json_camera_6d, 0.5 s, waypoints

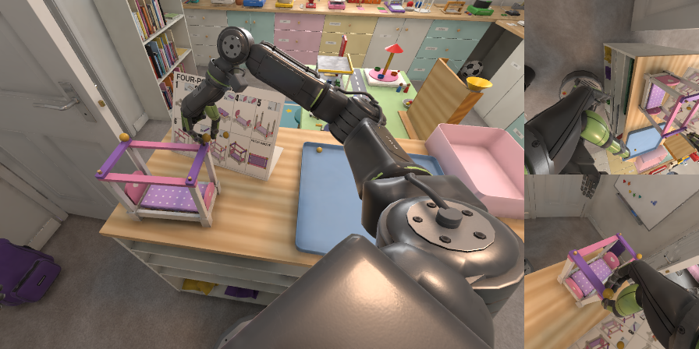R -146 -101 560, 1 65 76, -96 21 -17, 17, tips 15 29 125, 24 62 125, 6 61 125, -10 42 57, -22 41 52. L -459 172 334, 82 -30 49, 22 -62 -75, 96, tips 15 12 123, 21 -106 124, 4 -106 125, -13 -107 122, -28 -104 102. Base. Head -37 49. Camera 612, 0 -65 -76
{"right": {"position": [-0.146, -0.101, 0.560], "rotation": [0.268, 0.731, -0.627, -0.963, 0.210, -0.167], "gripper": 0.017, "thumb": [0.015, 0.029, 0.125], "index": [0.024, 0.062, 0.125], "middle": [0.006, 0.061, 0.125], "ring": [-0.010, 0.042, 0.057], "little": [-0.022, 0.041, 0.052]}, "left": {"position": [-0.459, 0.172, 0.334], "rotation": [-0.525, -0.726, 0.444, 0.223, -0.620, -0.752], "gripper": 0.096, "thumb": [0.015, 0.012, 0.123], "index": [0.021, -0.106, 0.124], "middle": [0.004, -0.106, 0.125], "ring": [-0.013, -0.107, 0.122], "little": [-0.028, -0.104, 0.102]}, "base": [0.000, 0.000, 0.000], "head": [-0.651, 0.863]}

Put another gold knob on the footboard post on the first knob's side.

{"right": {"position": [-0.158, -0.101, 0.567], "rotation": [0.267, 0.735, -0.623, -0.964, 0.207, -0.168], "gripper": 0.002, "thumb": [0.016, 0.037, 0.123], "index": [0.023, 0.058, 0.124], "middle": [0.006, 0.058, 0.124], "ring": [-0.010, 0.042, 0.057], "little": [-0.021, 0.041, 0.053]}, "left": {"position": [-0.459, 0.172, 0.334], "rotation": [-0.525, -0.727, 0.444, 0.223, -0.620, -0.752], "gripper": 0.096, "thumb": [0.015, 0.012, 0.123], "index": [0.021, -0.106, 0.124], "middle": [0.004, -0.106, 0.125], "ring": [-0.013, -0.107, 0.122], "little": [-0.028, -0.104, 0.102]}, "base": [0.000, 0.000, 0.000], "head": [-0.650, 0.863]}
